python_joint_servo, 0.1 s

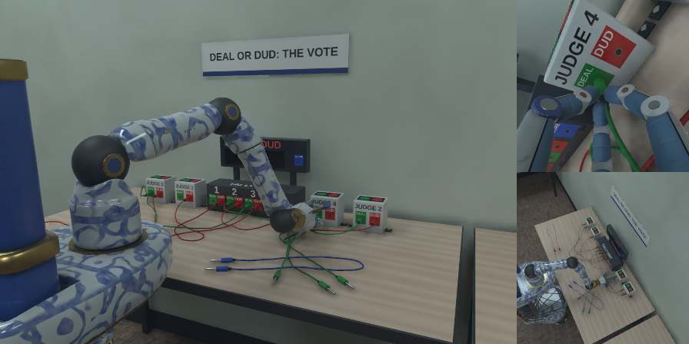R joints 17 72 -19 92 -27 -68 -157, 697 -242 44, 97 -1 -26, -26 -1 -97, 7, tips 0 -13 148, 11 4 147, -9 4 147. Torso joints 506. Base. Camera -575 -671 489, 88 43 -21, 44 -90 -2
arm.servo_j([0.293, 1.262, -0.323, 1.612, -0.476, -1.178, -2.735])
arm.gripper.move(0.007)
arm.move_thumb(0.000, -0.013, 0.148)
arm.move_index(0.011, 0.004, 0.147)
arm.move_middle(-0.009, 0.004, 0.147)
torso.move(0.506)
base.move(0.000, 0.000, 0.000)

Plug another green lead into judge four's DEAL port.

arm.servo_j([0.293, 1.258, -0.326, 1.623, -0.477, -1.187, -2.736])
arm.gripper.move(0.019)
arm.move_thumb(0.000, -0.025, 0.148)
arm.move_index(0.014, 0.006, 0.144)
arm.move_middle(-0.016, 0.009, 0.145)
